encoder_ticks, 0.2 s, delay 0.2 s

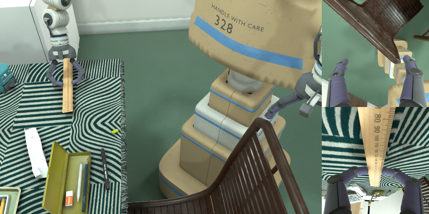R joints 93 75 -107 83 -50 19 -37, 427 -474 22, 30 35 -89, -76 65 0, 28, tips 0 -23 130, 0 21 129. L joints 155 32 -127 111 -74 46 -112, 351 279 288, 0 0 -100, 0 -100 0, 126, tips 0 75 146, 0 -74 147. Torso joints 362. Camera 866 328 815, -52 -44 -73, -64 77 0
3103,2896,826,2992,1483,2263,1628,28,0,-23,130,0,21,129,3811,2418,605,3312,1201,2568,776,126,0,75,146,0,-74,147,362

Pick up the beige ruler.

3096,2867,856,3172,1462,2192,1647,13,0,-15,125,0,10,125,3810,2418,605,3311,1202,2567,776,126,0,75,146,0,-74,147,362
